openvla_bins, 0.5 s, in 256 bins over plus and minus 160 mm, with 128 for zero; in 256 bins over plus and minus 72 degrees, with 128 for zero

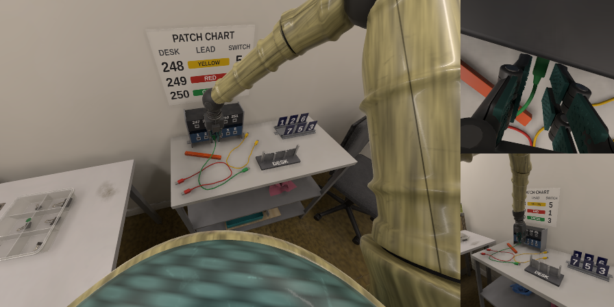R -80 -86 794, -7 52 85, 96 -18 19, 25. Camera 609, 0 -68 -73

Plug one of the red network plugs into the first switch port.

116 153 77 141 105 103 80
